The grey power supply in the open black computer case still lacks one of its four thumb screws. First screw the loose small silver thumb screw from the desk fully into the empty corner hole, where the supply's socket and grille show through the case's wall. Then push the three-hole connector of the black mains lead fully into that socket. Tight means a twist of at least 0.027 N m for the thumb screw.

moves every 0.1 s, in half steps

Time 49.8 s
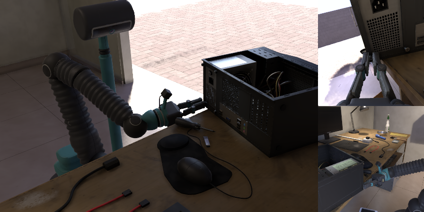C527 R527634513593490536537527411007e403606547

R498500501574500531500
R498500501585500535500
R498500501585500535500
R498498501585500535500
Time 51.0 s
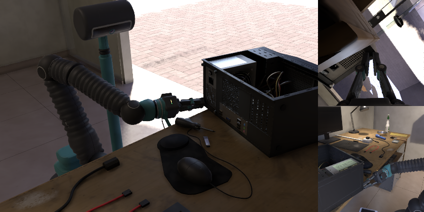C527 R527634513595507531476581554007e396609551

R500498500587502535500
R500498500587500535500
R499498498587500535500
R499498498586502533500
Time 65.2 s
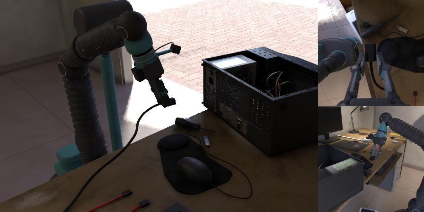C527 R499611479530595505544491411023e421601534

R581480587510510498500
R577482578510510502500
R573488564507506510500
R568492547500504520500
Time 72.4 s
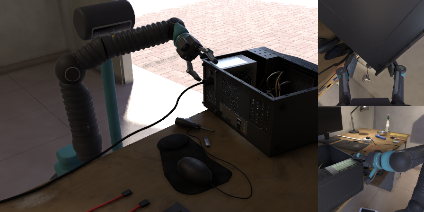C527 R531600504537534413569428501063e421601523

R500516504504504489500
R501514506508506483500
R500512504510508483500
R499512503509508485500
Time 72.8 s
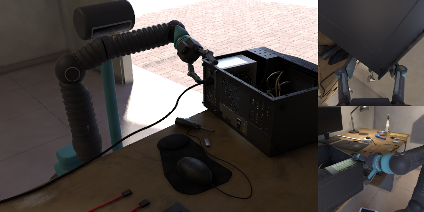C527 R532602504537533413562421497065e421601523

R501510502509506490500
hold
hold
R502508499504502498507
hold
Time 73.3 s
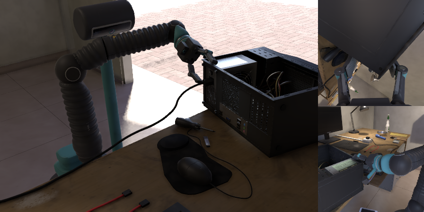C527 R532602505537533413557418493066e421601523

hold
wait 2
R502510499505502496490
R502510499504502494500
R503510501504504489500
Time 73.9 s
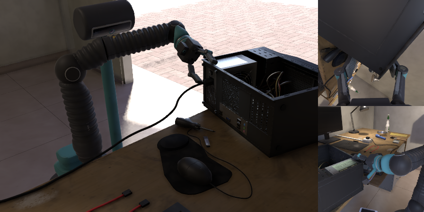C527 R531602505537533413556418493067e421601523

R504510500503506488500
R506514499505506487493
R506518498505504487500
R506518498505504487500
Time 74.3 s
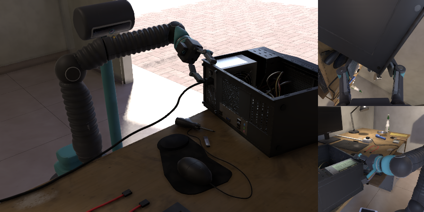C527 R532602505537530412549413492062e421601523

R506518498505506487500
R506516499506506489500
R508518499506504489505
hold
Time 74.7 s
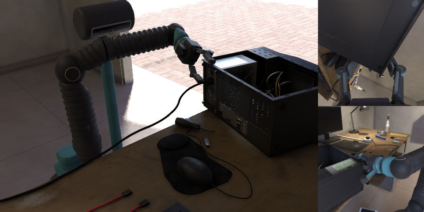C527 R531602505537527411543410491062e421601523

hold
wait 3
R510514498504498505512
R507512497503496512500
R507510495501496517500
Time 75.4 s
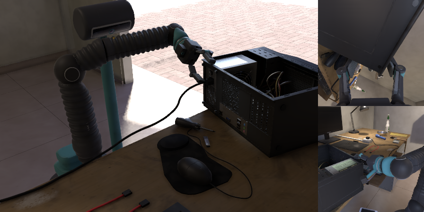C527 R531601505537527411546411492061e420601523

R505506496501494522500
R496490495498494520500
R492484497496494521500
R489476496496492526500
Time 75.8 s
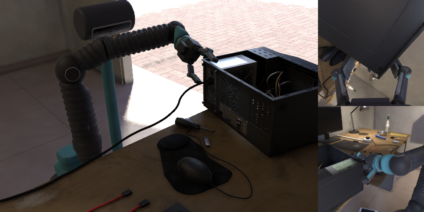C527 R531601504537531412559419496074e421601523

R482468494497490529500
R467460490501488532500
R458458488501488532500
R462466488500490526500
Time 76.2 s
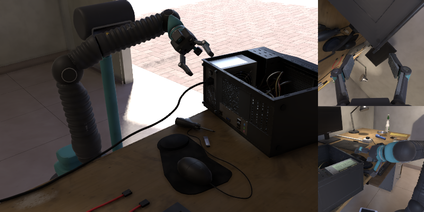C527 R526594502536538415574433501074e418601522

R475478491502494519500
R487488495
R495496498501498502500
hold
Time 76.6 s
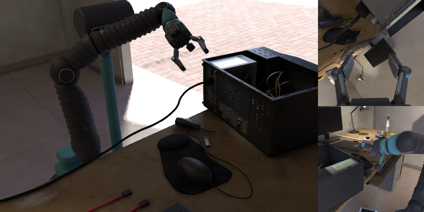C527 R522590501535542417581442504074e416602522

R500500500
hold
hold
hold
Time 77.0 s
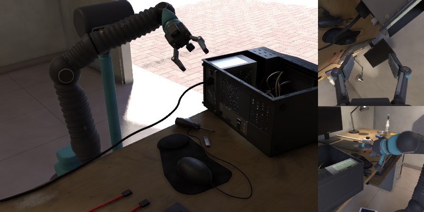C527 R522590501535542417581442505074e416602522

hold
hold
hold
hold
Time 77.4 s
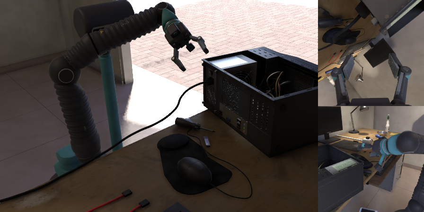C527 R522590501535542417581442505074e416602522

hold
hold
hold
hold
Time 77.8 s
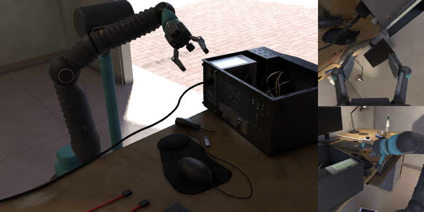C527 R522590501535542417581442505074e416602522

done
